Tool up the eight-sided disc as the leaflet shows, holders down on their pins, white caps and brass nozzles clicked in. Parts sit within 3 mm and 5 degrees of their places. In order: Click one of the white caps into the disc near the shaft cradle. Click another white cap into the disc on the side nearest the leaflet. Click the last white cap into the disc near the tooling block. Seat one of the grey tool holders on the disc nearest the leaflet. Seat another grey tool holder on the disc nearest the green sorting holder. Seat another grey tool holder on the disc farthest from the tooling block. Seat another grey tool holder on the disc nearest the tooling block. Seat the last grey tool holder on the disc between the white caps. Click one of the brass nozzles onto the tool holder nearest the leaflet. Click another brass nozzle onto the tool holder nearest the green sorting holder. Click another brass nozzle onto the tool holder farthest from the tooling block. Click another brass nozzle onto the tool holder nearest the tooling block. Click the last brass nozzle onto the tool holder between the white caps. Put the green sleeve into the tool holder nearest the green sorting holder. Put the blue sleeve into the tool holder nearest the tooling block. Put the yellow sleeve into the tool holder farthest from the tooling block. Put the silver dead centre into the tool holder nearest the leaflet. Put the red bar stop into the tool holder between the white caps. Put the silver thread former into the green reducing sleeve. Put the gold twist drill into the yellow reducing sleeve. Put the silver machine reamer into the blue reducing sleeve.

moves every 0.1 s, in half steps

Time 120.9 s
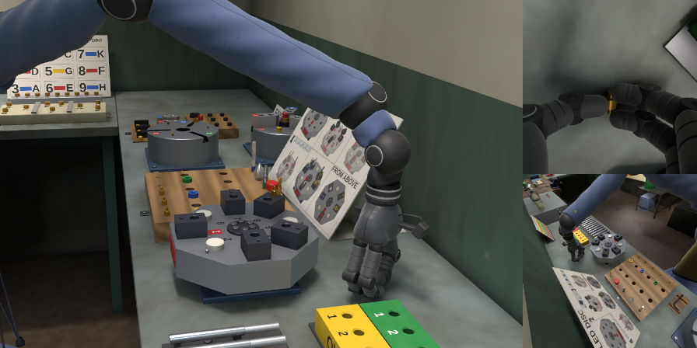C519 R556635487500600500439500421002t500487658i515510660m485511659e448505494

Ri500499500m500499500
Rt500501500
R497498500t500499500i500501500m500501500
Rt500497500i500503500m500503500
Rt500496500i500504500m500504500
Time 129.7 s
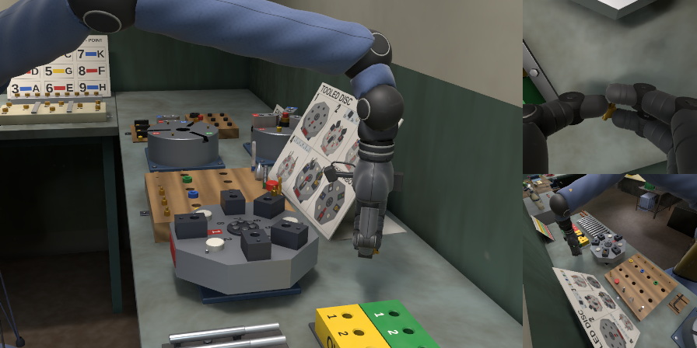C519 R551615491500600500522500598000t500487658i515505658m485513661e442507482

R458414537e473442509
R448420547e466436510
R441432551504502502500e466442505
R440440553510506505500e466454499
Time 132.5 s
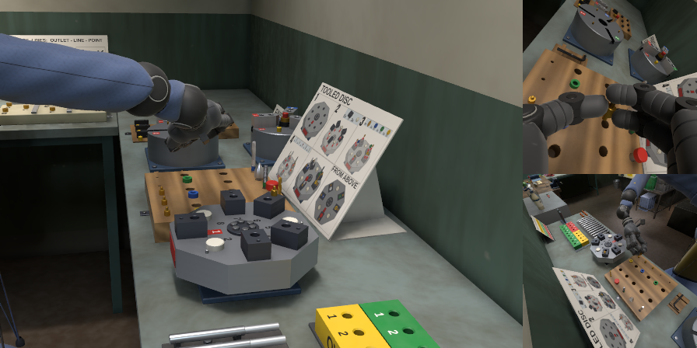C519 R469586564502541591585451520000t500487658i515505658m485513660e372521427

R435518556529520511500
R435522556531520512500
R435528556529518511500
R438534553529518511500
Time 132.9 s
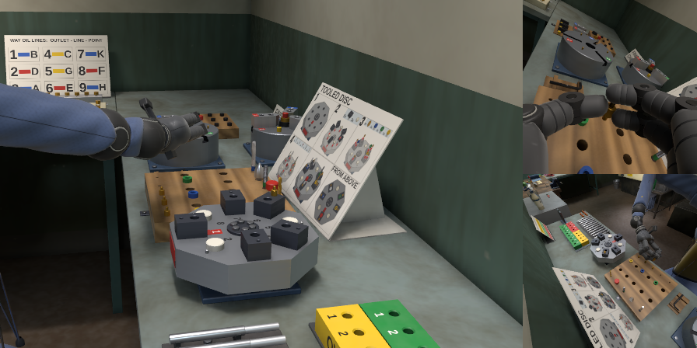C519 R455591576513521597590457497000t500487658i515505658m485513660e366530423

R439538552527518511500
R442550549521514508500
R446562548513508505500
R461568537e551536507
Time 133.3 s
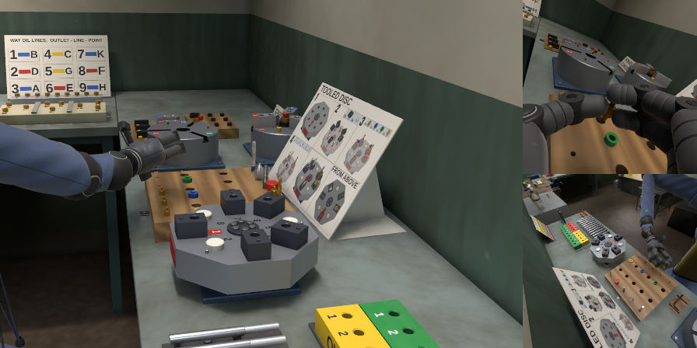C519 R444603586521509597591463484000t500487658i515505658m485513660e372537423

R477566522e546530508
R488556508
R494544503
R497530503
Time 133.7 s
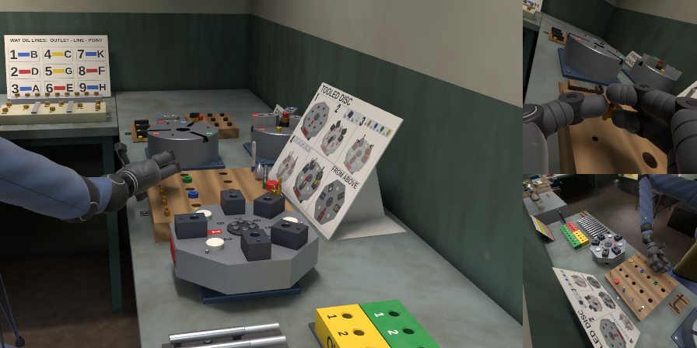C519 R442614588521509597591463484000t500487658i515505658m485513660e380542425

R499520501
R499510501500500500500
hold
hold
hold
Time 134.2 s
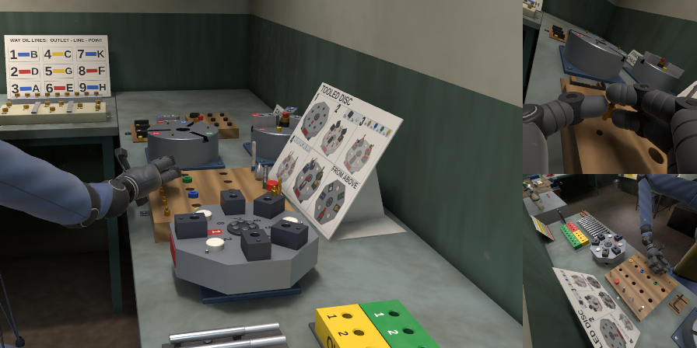C519 R442616588521509597591463484000t500487658i515505658m485513660e383543426

R500506494
R499516490
R499516493
R499508499
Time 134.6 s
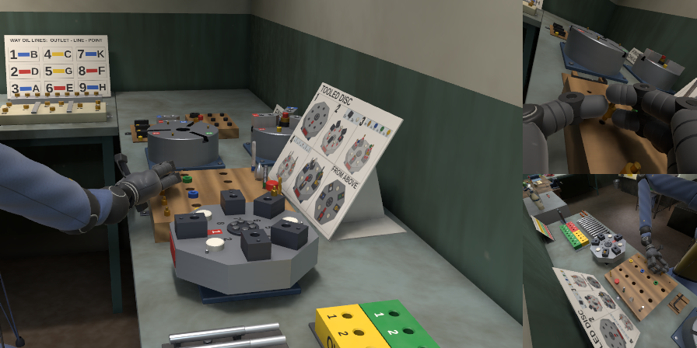C519 R442619587521509597591463484000t500487658i515505658m485513660e383543426

R499504501
hold
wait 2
R499500501
R497500503
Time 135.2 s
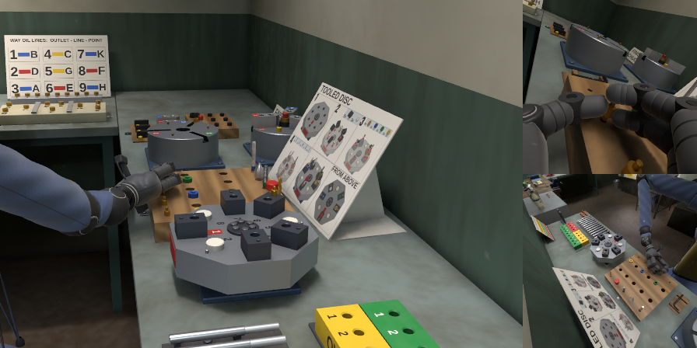C519 R442620587521509597591463484000t500487658i515505658m485513660e384544426

R497502503
R499502501
R499502501
R497502500
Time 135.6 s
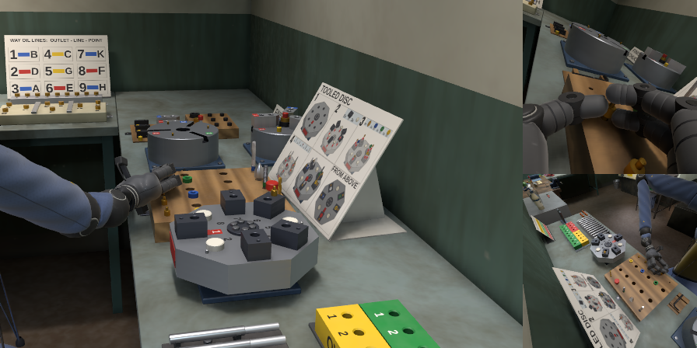C519 R442621587521509597591463484000t500487658i515505658m485513660e385544426

R497502500
hold
Rt500503499
hold
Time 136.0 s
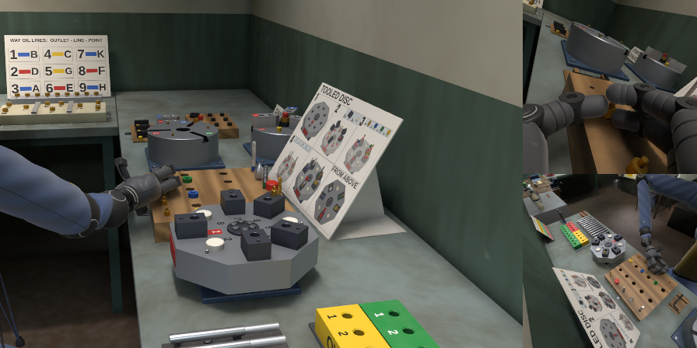C519 R442622587521509597592463484000t500487658i515505658m485513660e385544426

Rm500493496
hold
hold
Rt500502499m500496498
Rt500500499m500499500
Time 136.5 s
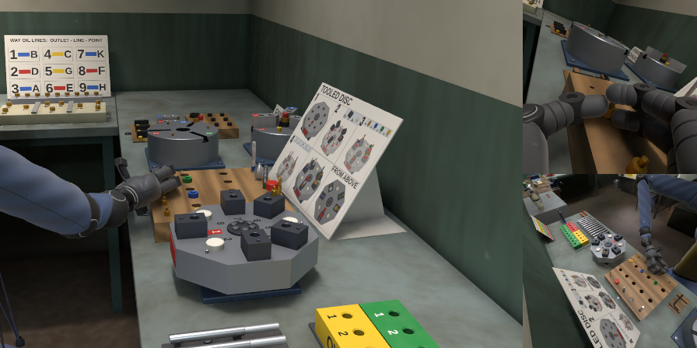C519 R442622587521509597592463484000t500487659i515505658m485513660e385544426

Rt500498500i500502500m500502500
Rt500497500i500503500m500503500
Rt500495500i500505500m500505500
Rt500493500i500510501m500506500
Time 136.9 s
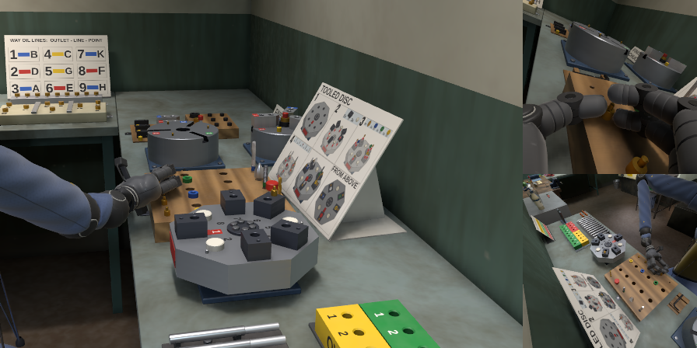C519 R442622587521509597592463484004t500485658i515508658m485516660e385544426

Rt500493501i500510502m500503500
Rt500494501
Rt500495501i500504501
hold
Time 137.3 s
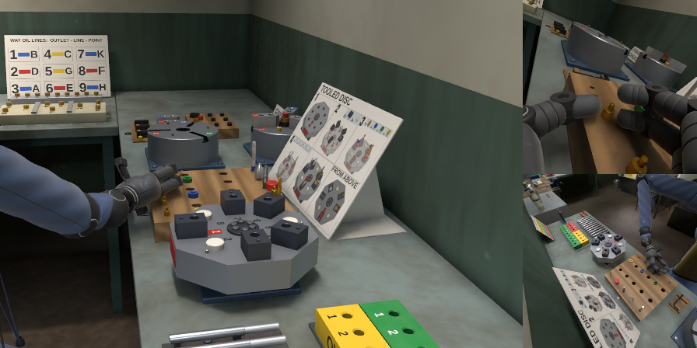C519 R442621587521509597592463484018t500478658i515517660m485519660e385544426

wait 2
Rt500499501
Rt500500501
hold
R500496503
R500488503t500501500i500501500
R499476501
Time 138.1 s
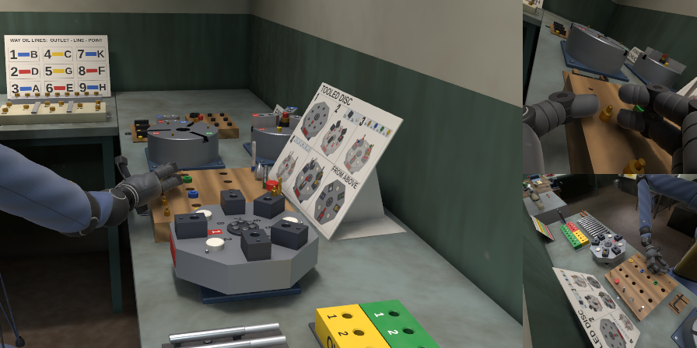C519 R442620587521509597592463484018t500478659i515518660m485519660e385544426

R499466501t500502500
R503462500489496497500e465480492
R514466498468488495500e456462492
R517470495452482493500
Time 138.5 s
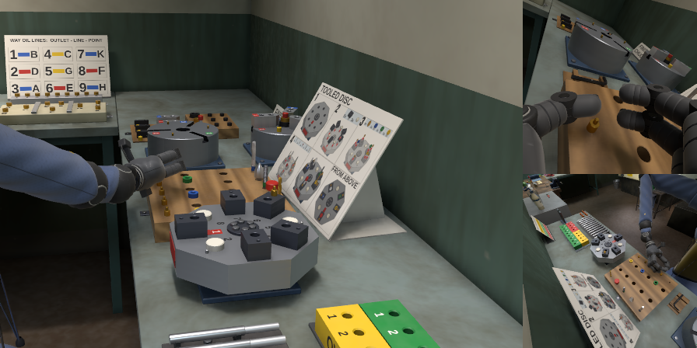C519 R444614586516523596591459495017t500479659i515519660m485519660e378539425

R516474496445478488500
R511476498445476483500
R507482499451472469500
R504484502460464458500
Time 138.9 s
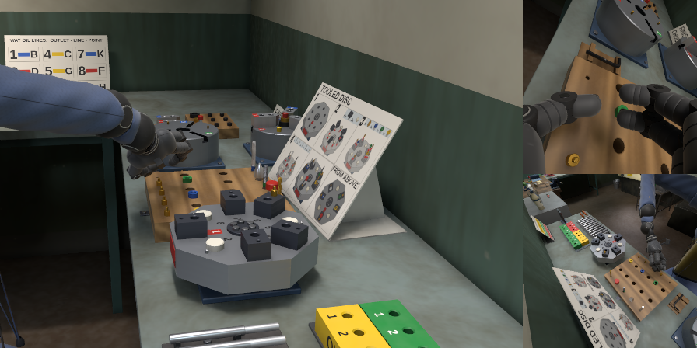C519 R446610585506554584580448529017t500480659i515519660m485519660e379530427

R503486503465458454500
R503488503466456455500
R500488503466454458500
R498490504467452459500
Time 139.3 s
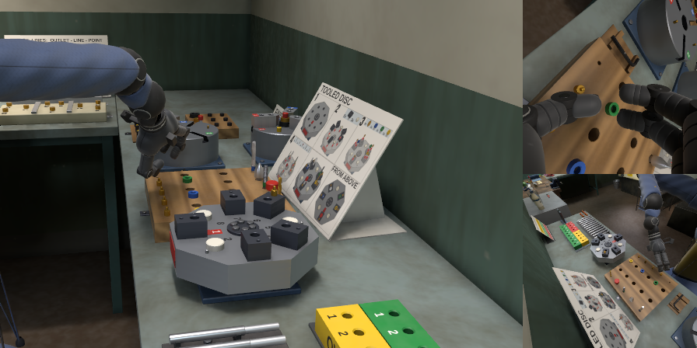C519 R447608585501572569545438564017t500480659i515519660m485519660e390529431

R497490506467448462500
R497492506467448465500
R497492506471452469500e591554538
R497494506474456475500
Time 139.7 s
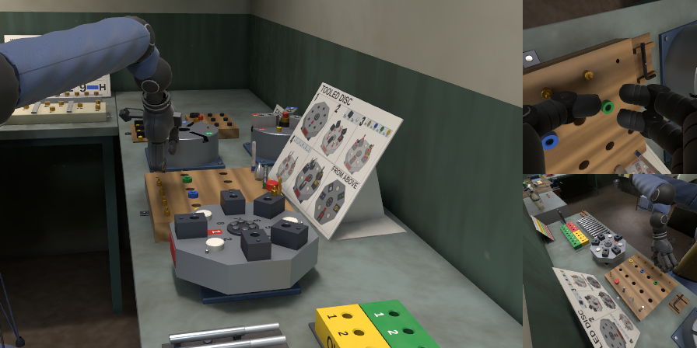C519 R447607585499586552503448586017t500480659i515519660m485519660e407537438

R497496506479464481500
R497498506488478490500
R494498503493490496500
R494498503496496498500
